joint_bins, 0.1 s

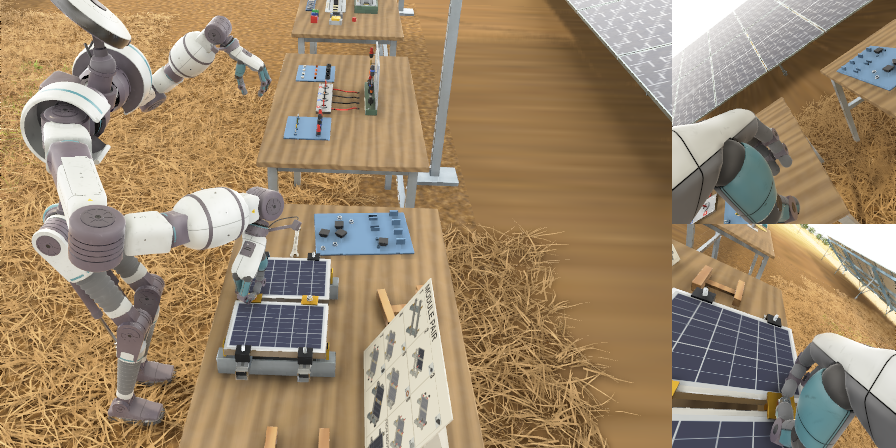R joints 99 66 -93 112 68 -115 159, 572 -460 117, 1 0 -100, -41 -91 0, 1, tips 26 43 134, 28 73 135, 9 56 79. L joints 4 56 49 133 69 -96 14, 444 524 290, 0 1 -100, -100 0 0, 40, tips 21 -28 153, 33 -89 155, 9 -88 155. Torso joints 504. Base. Camera 807 -1739 1232, -1 83 -56, 100 3 2

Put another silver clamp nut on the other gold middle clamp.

133 129 123 130 126 130 122 1 127 123 130 127 132 131 128 128 128 128 128 128 128 128 128 128 85 128 128 128 128 128 128 128 128 128 128 128 128 128
